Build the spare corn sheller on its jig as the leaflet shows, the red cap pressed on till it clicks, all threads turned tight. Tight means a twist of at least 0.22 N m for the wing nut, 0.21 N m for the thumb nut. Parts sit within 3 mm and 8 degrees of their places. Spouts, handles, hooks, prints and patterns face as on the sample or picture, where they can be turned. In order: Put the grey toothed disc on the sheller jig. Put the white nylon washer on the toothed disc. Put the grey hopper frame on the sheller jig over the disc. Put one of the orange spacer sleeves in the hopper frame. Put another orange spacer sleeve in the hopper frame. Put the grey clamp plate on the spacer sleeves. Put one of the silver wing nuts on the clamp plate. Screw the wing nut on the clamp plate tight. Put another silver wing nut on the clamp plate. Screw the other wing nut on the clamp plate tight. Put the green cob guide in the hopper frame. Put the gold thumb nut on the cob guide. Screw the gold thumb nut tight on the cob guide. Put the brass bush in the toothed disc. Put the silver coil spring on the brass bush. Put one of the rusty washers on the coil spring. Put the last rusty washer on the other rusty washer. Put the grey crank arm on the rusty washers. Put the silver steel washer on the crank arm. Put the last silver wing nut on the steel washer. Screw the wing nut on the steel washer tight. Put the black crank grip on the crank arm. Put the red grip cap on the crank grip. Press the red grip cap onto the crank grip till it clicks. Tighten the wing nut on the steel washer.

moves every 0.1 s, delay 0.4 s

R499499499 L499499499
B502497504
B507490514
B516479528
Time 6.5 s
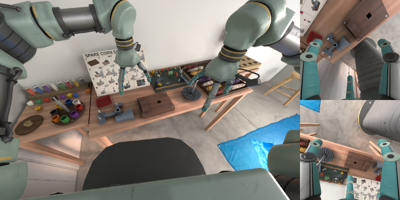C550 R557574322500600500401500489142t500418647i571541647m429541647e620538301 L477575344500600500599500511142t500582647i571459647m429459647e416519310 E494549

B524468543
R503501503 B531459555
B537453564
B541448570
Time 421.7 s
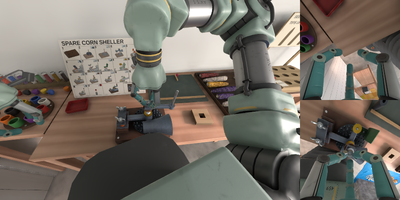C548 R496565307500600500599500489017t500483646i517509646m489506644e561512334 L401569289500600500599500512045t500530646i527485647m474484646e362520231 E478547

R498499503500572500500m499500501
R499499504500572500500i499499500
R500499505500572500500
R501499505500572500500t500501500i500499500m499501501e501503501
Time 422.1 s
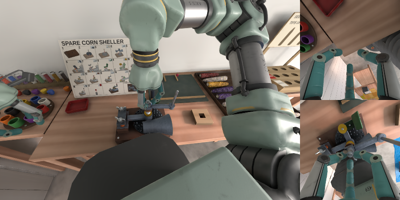C548 R494565307500600500558500419017t500483646i517509646m489507644e558513335 L401569289500600500599500512045t500530646i527485647m474484646e362520231 E478547

R502499505500572500500i501500500
R503499504501573500500m499501500
R504499504500573500500m499501500
R505499503500573500500
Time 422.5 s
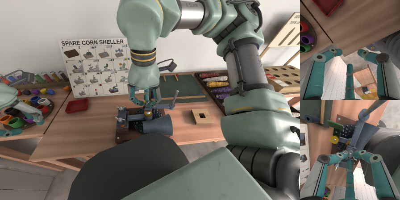C548 R493565308500600500489500401018t500483646i517509646m488507645e557515336 L401569289500600500599500512045t500530646i527485647m474484646e362520231 E478547

R505499502500560501500
R503499501500537500500
R502499500500516500500t500499500i499501500
R501499499
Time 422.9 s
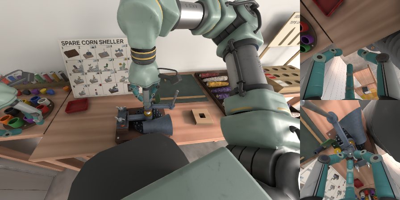C548 R493565310500600500419500441019t500483646i518510646m487508645e558516336 L401569289500600500599500512045t500530646i527485647m474484646e362520231 E478547

hold
Rm499500501
hold
Rt500500501i499500500
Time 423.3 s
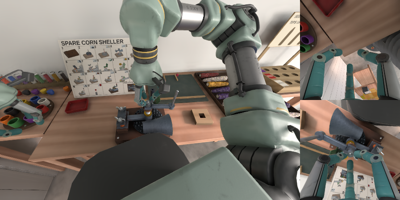C548 R494565311500600500400500500020t500484646i518510646m487508646e558517337 L401569289500600500599500512045t500530646i527485647m474484646e362520231 E478547

hold
R501499498
hold
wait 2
R499494497500477500500
